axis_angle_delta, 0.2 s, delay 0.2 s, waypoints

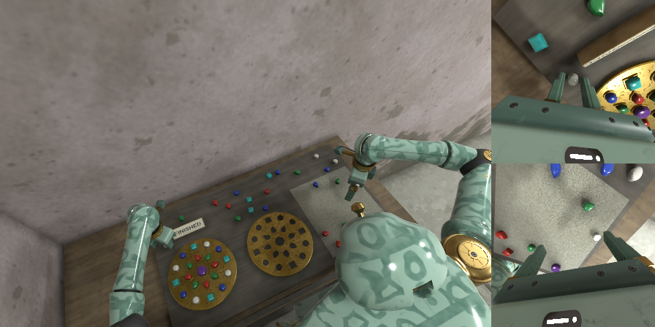R 463 -274 95, 1 1 -100, 65 -76 0, 110. L 570 408 31, 0 0 -100, -70 -71 0, 31. Base. Camera 130 231 928, 57 -19 -80, -40 -91 -6

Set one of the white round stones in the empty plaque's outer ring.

right position: 0.0 0.1 -0.1; rotation: 0.09 -0.86 0.51 0.7
left position: 0.0 0.0 0.0; rotation: 0.96 0.07 -0.25 0.2; gripper: 0.0
base: 0.0 0.0 0.0
